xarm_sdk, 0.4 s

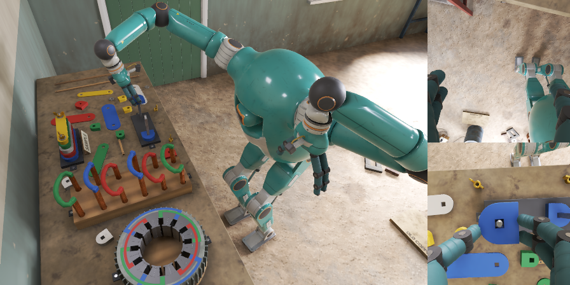R 472 -350 127, -30 5 -95, 13 99 1, 43, tips 0 -30 145, 12 31 147, -12 31 146. L 269 357 271, 0 0 -100, 0 -100 0, 126, tips 0 75 145, 12 -74 147, -12 -74 147. Base. Camera 739 649 846, -40 -59 -70, -85 53 3
right.set_servo_cartesian([471.6, -350.0, 127.3, 179.6, -17.6, 172.4])
right.set_gripper_position(293)
right.move_thumb(0.0, -29.9, 145.1)
right.move_index(11.5, 30.7, 146.5)
right.move_middle(-11.5, 30.6, 146.2)
left.set_servo_cartesian([268.6, 356.9, 271.2, 180.0, 0.0, 0.0])
left.set_gripper_position(850)
left.move_thumb(0.0, 75.1, 145.4)
left.move_index(11.5, -74.1, 146.5)
left.move_middle(-11.5, -74.1, 146.5)
base.move(0.0, 0.0, 0.0)

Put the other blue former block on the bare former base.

right.set_servo_cartesian([471.7, -349.2, 81.2, 179.6, -17.6, 172.5])
right.set_gripper_position(193)
right.move_thumb(0.0, -14.0, 140.8)
right.move_index(11.5, 16.8, 143.5)
right.move_middle(-11.5, 17.9, 143.3)
left.set_servo_cartesian([268.7, 356.9, 271.1, 180.0, 0.0, 0.0])
